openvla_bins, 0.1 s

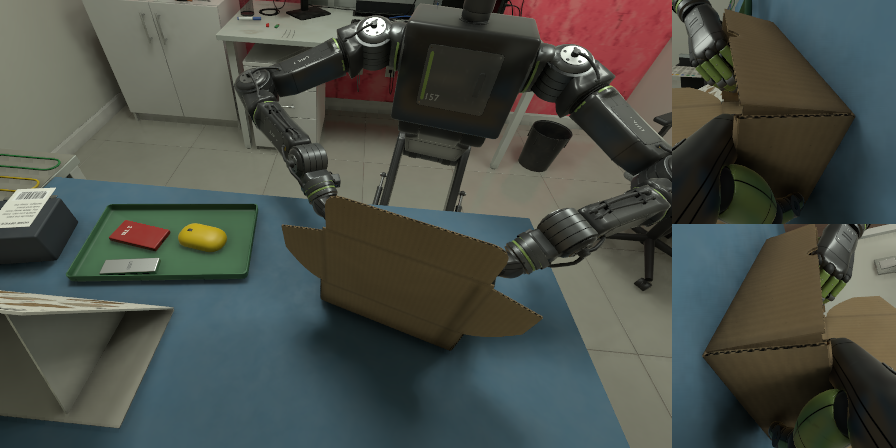R 7 86 657, -19 98 10, 89 21 -41, 17, tips 10 28 123, 21 59 123, 4 62 123, -12 65 121, -28 66 110. L 216 158 604, -33 93 14, 90 36 -24, 16, tips 15 -31 124, 21 -63 125, 4 -61 125, -13 -58 122, -27 -60 109. Base. Camera 1367, 4 -68 -73

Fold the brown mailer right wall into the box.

128 130 131 128 128 128 40 128 128 128 128 128 128 128 128 128 128 128 128 128 128 128 128 128 128 128 128 128 4 128 128 128 128 128 128 128 128 128 128 128 128 128 128 128 128 128 128
